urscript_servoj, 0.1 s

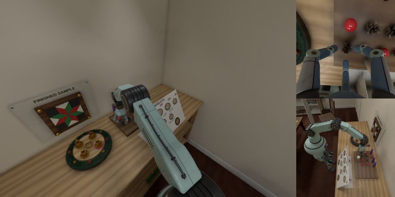R joints 14 58 63 2 54 99, 627 -153 78, 0 0 -100, -39 -92 -1, 47, tips 0 -31 147, 27 16 147, -27 16 146. Torso joints 315. Base. Camera 30 149 782, 56 -57 -60, -71 -70 0
servoj([0.2384, 1.0208, 1.0932, 0.0300, 0.9455, 1.7203])
rq_move(171)
set_thumb([0.000, -0.031, 0.147])
set_index([0.027, 0.016, 0.147])
set_middle([-0.027, 0.016, 0.146])
set_torso([0.315])
set_base([0.000, 0.000, 0.0000])

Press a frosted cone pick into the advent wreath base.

servoj([0.2419, 1.0653, 1.0675, 0.0309, 0.9265, 1.7164])
rq_move(170)
set_middle([-0.028, 0.016, 0.146])
